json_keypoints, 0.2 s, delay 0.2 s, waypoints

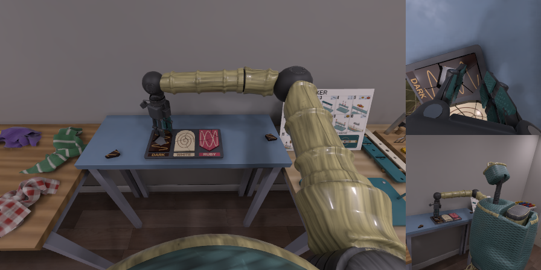R 744 -10 45, 0 1 -100, 67 -74 -1, 41. Head -16 44. Camera 129 -23 570, 69 -20 -69, -28 -96 0
{"arm": {"points": [743.9, -10.2, 164.6, 723.1, 13.3, 44.7, 764.2, -32.4, 44.4]}, "head": [-0.281, 0.763]}

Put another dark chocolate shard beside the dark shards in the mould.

{"arm": {"points": [743.4, -10.7, 174.3, 723.3, 12.6, 54.5, 763.4, -32.6, 54.2]}}
